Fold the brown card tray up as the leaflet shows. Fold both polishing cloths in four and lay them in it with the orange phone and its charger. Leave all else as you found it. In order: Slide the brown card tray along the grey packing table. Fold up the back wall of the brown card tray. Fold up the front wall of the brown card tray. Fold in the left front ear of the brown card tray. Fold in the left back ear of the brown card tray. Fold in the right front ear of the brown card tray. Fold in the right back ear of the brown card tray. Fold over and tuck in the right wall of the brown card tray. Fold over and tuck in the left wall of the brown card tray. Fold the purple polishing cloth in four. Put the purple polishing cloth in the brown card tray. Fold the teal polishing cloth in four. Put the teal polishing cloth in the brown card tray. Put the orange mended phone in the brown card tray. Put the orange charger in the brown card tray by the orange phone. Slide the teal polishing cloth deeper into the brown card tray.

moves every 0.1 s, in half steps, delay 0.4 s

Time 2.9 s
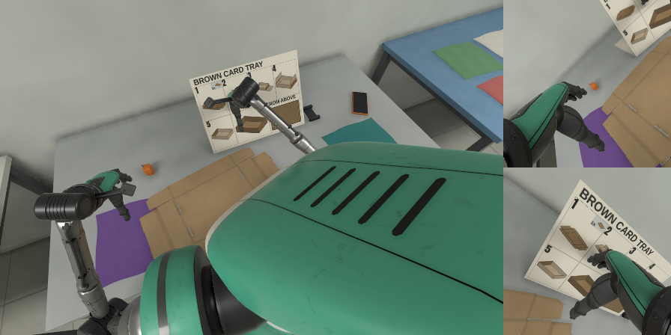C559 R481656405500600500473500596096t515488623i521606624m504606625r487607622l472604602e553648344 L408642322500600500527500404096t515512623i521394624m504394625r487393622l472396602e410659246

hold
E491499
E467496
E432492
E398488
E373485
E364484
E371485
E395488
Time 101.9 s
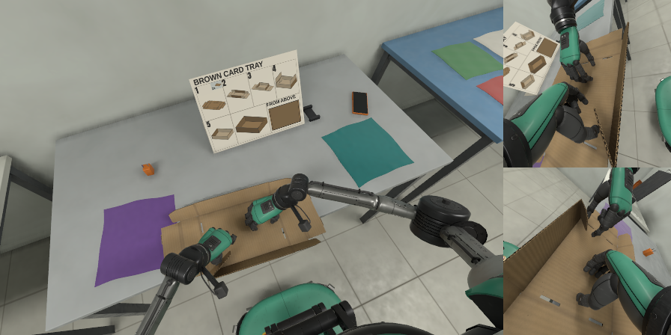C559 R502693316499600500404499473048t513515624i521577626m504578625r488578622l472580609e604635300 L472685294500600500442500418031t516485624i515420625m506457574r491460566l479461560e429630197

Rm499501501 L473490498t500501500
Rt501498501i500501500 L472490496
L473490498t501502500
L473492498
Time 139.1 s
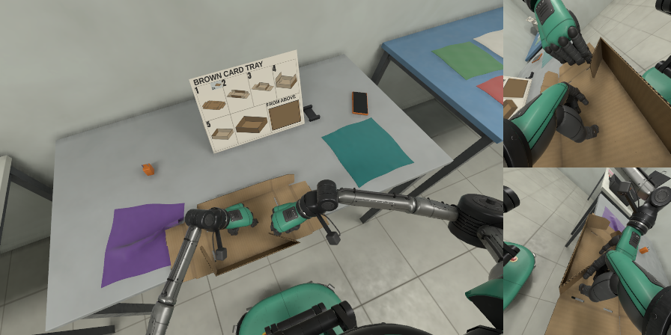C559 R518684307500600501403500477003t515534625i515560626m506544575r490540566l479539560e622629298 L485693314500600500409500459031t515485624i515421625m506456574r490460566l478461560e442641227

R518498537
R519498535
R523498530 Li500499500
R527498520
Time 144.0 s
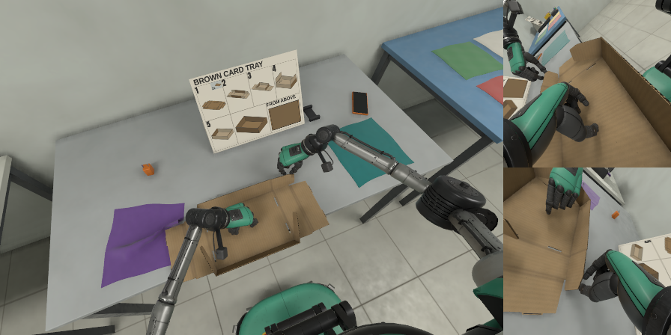C559 R527686361500600501400500494003t515534625i516559625m506544575r490540566l479539560e608624306 L485693314500600500408500460027t516482624i515425625m506456573r490460564l479461558e442641227

R503502469
R502502467
R499502468
R494500470
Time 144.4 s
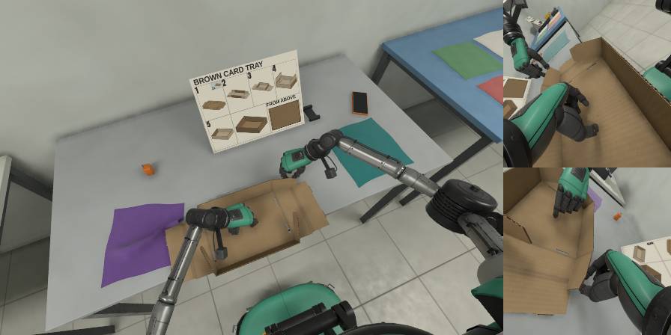C559 R528686355500600501400500494003t515534625i516559625m506544575r490540566l479539560e612625304 L485693314500600500408500460027t516482624i515425625m506456573r490460564l479461558e442641227

R490500469
R488500470e511496498
R485500471
R480498473i500501501
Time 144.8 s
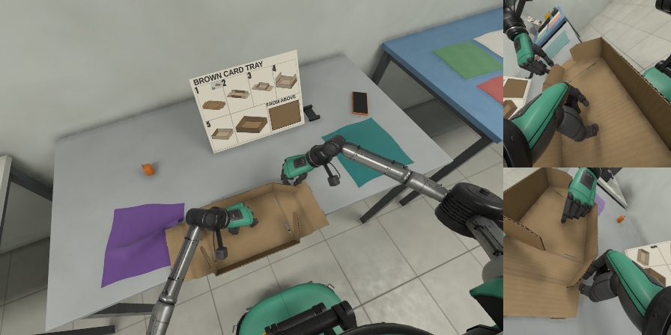C559 R528686349500600501400500494003t515534625i516559625m506544575r490540566l479539560e617626302 L485693314500600500408500460027t516482624i515425625m506456573r490460564l479461558e442641227

R476498474
R471498474
R470498478
R468498484i500501500
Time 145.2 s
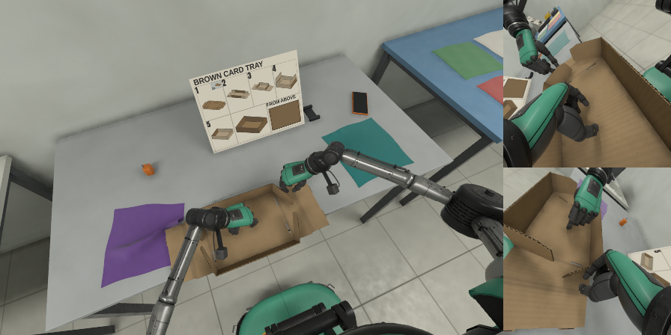C559 R526686343500600500400500494003t515534625i516559625m506544575r490540566l479539560e619625302 L485693314500600500408500460027t516482624i515425625m506456573r490460564l479461558e442641227

R467500490
R468502495
R467502496i500501500
R467502503
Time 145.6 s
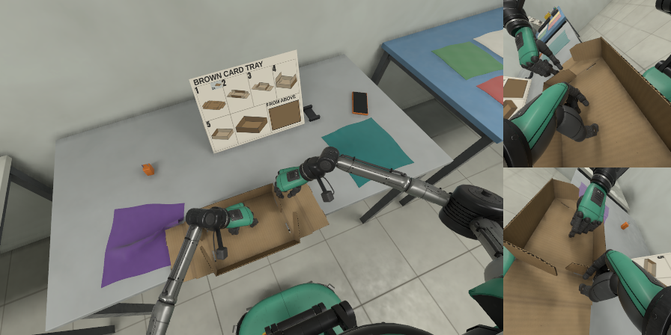C559 R521685338500600500400500494003t515534625i516560626m506544575r490540566l479539560e616626302 L485693314500600500408500460027t516482624i515425625m506456573r490460564l479461558e442641227

R465502508
R465502513
R465502513i499501500
R478502509i499501499
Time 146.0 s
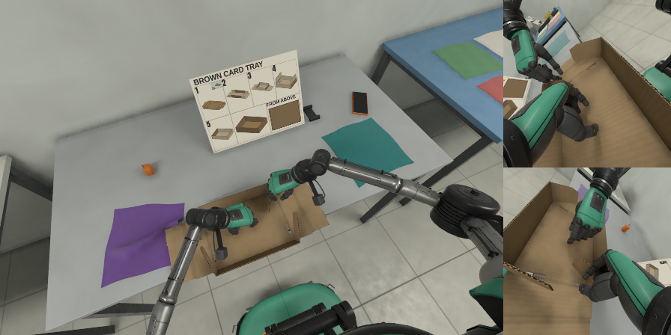C559 R514685336500600500400500493003t515534625i516559626m506544575r490540566l479539560e611627303 L485693314499600500408500460027t516482624i515425625m506456573r490460564l479461558e442641227

hold
hold
hold
hold
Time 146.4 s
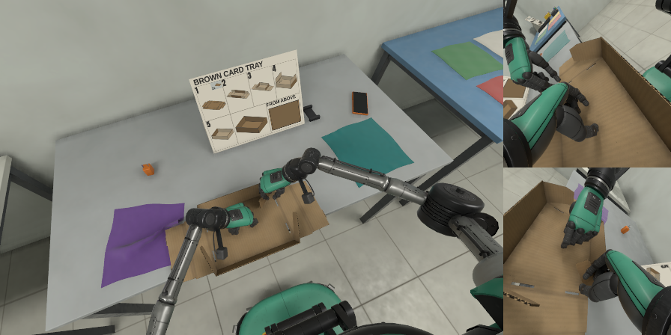C559 R507685338500600500400500493003t515534625i516559625m506544575r490540566l479539560e605628304 L485693314500600500408500460027t516482624i515425625m506456573r490460564l479461558e442641227

Ri499501501
hold
R499502502
hold
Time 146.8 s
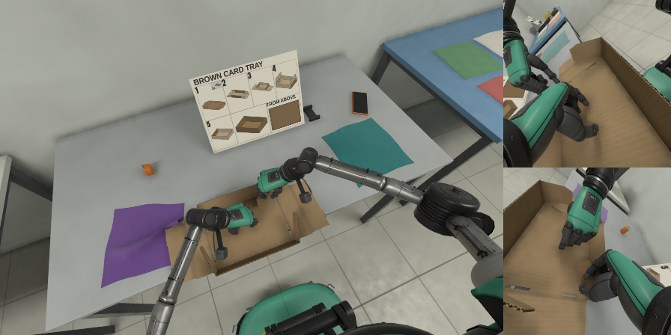C559 R507685338500600500400500493004t515534625i515560626m506544575r490540566l479539560e605628304 L485693314499600500408500460027t516482624i515425625m506456573r490460564l479461558e442641227

hold
R512500496
R527500491i500499500
R536498490
R535498492
R533496497
